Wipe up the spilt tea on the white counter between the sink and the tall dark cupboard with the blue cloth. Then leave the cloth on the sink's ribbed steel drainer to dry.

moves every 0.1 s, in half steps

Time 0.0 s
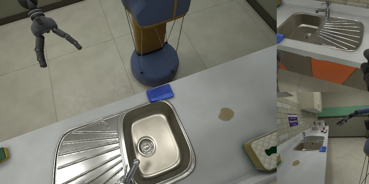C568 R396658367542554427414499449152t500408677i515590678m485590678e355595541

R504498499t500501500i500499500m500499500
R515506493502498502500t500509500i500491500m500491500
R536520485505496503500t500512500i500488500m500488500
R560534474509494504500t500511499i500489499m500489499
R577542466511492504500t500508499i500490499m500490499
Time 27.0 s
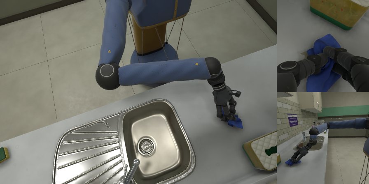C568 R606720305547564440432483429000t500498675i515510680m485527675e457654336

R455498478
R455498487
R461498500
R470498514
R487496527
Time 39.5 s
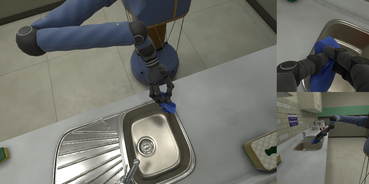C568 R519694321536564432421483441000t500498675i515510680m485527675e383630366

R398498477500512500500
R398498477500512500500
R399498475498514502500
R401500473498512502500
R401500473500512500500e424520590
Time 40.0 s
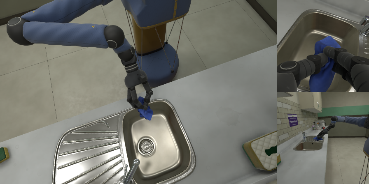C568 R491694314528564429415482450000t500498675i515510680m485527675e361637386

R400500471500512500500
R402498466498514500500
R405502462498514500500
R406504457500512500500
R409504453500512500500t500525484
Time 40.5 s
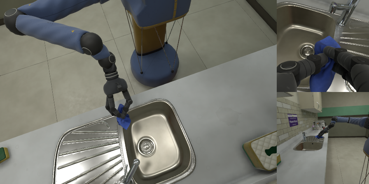C568 R465695303521564426410483460000t500499675i515510680m485527675e347642406

R410504448498514500500
R415504443498514500500
R419506439498514500500
R422508434498514500500
R427508429498514500500
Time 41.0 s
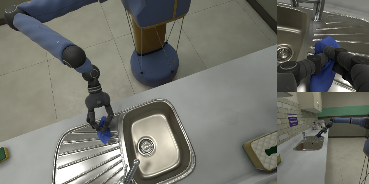C568 R442698287512564424406482471000t500499675i515510680m485527675e343644415

R430510424500514500500
R433510421498514500500
R435510421498512500500
R435512421498512500500e511496482
R437512421498514500500e513494475
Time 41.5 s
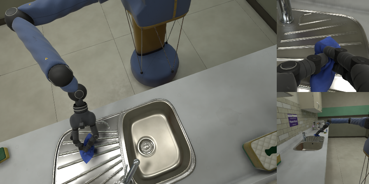C568 R425702267504564423403483480000t500499675i515510680m485527675e344644412

R446520425498512500500e517496472
R456536433498510500500
R471548449
R490558469498504500500
R499552486
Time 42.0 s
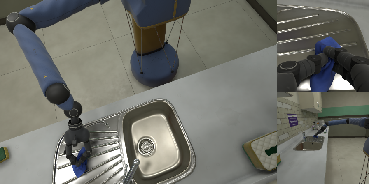C568 R415714251498564423402483488000t500499675i515510680m485527675e348645405

R505540497
R505520503
hold
hold
R502496502
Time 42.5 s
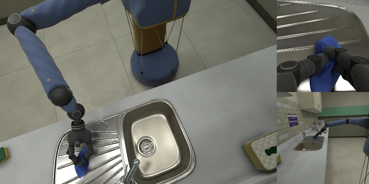C568 R415719251498563423402483488000t500499675i515510680m485527675e348646404

hold
hold
R500496502
R500496500
hold
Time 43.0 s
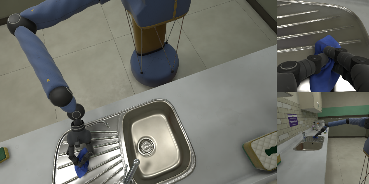C568 R415719250498563423402483488000t500499675i515510680m485527675e348646404

R502496502
hold
hold
Rt500518488i500476488m500499500
Rt500488501i500505498m500512503
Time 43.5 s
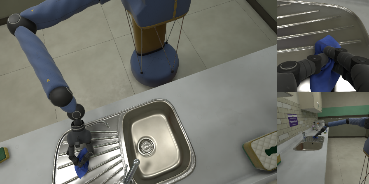C568 R415719250498563423402483488000t500499675i515510680m485528675e348646404

Rt500455504i500534500m500528503
R500494502500500498500t500447504i500544500m500531502
Rt500459501i500537499
R501494504500502498500t500475497i500524497
hold
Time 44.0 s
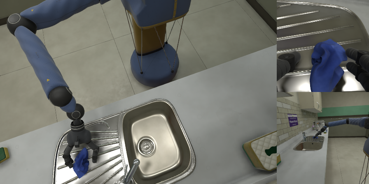C568 R415718250499563423402484488090t500444678i515554679m485560678e348646404

R502494502m500501500
Rt500498500
Ri500501500
R501494504500502498500
R501490504
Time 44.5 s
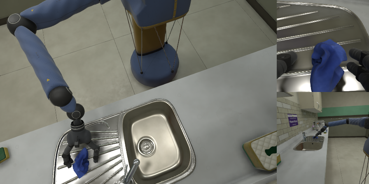C568 R415718251498563423402485490100t500438677i515560678m485561678e348646404

R502476508
R502458512
R502444518
R502438522
R502436530
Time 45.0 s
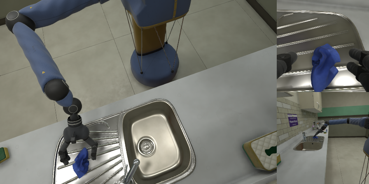C568 R415708254498563422402485490100t500438677i515560678m485561678e347645407

R501432538
R501428549
R502428551
R501440545
R502456532
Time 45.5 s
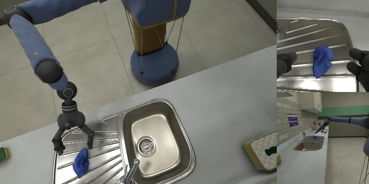C568 R415690266499563422402485490100t500438677i515560678m485561678e343643414

R501476516
R502490508
hold
hold
hold
